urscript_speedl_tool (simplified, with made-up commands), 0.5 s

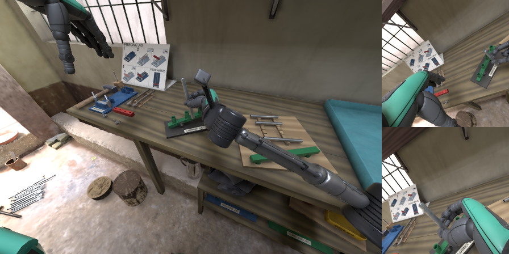R -12 233 395, -68 42 60, 61 -11 78, 7, tips 16 34 125, 24 57 125, 7 56 125, -10 43 56, -22 42 51. L -230 78 329, 0 100 0, -20 0 -98, 96, tips 15 12 123, 21 -106 124, 4 -106 125, -13 -107 122, -28 -104 102. Base. Camera 1258, -2 66 75, 100 4 0

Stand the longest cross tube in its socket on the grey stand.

right: speedl(in_tool([0.027, -0.010, 0.144, -0.12, 0.48, 0.23]), a=5)
right: rq_move(255)
right: set_thumb([-0.003, -0.002, 0.000])
right: set_index([0.000, 0.002, 0.000])
right: set_middle([0.000, -0.001, -0.002])
right: set_ring([0.000, 0.000, 0.000])
right: set_little([0.000, 0.000, 0.000])
left: speedl(in_tool([0.000, 0.000, 0.000, 0.00, 0.00, 0.00]), a=5)
left: rq_move(0)
left: set_thumb([0.000, 0.000, 0.000])
left: set_index([0.000, 0.000, 0.000])
left: set_middle([0.000, 0.000, 0.000])
left: set_ring([0.000, 0.000, 0.000])
left: set_little([0.000, 0.000, 0.000])
set_base([0.000, 0.000, 0.000])
